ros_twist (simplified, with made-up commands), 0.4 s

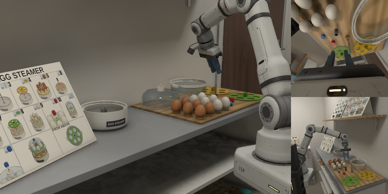R -58 -549 160, -42 -2 -91, 6 -100 0, 30. Base. Camera 998 975 477, -41 -88 -24, -91 42 0

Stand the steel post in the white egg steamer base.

twist: {linear: {x: -0.083, y: -0.095, z: -0.025}, angular: {x: 0.02, y: 0.06, z: -0.01}}
gripper: {position: 0.030}
cmd_vel: {linear: {x: 0.000, y: 0.000}, angular: {z: 0.000}}
